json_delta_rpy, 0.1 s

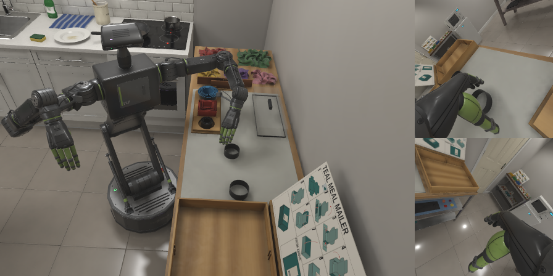R 434 -372 308, 0 0 -100, 100 0 0, 96, tips 15 -12 123, 21 106 124, 4 106 125, -13 107 122, -28 104 102. L 440 339 91, 0 0 -100, -56 83 0, 96, tips 15 12 123, 21 -104 125, 4 -106 125, -13 -106 122, -28 -104 102. Base. Camera 1324 -383 1140, -60 41 -69, 53 85 5

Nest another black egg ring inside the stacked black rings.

{"left": {"position": {"x": 18.9, "y": 0.2, "z": -3.9}, "rotation": {"roll": -0.3, "pitch": -0.1, "yaw": -0.1}}}
